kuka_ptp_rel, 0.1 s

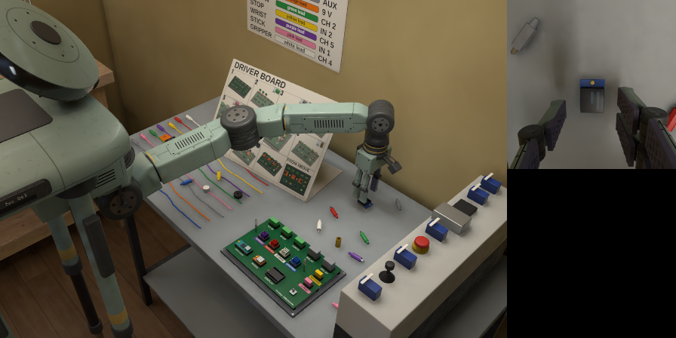R joints 7 101 88 46 83 98 39, 811 -345 55, 0 0 -100, -100 5 0, 48. Torso joints 616. Base. Camera -127 -913 995, 51 58 -63, 74 -67 0

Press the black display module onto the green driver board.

PTP_REL {A1 -0.32, A2 -0.51, A3 0.18, A4 0.71, A5 0.18, A6 -0.56, A7 -0.33}
GRIP(37.1)
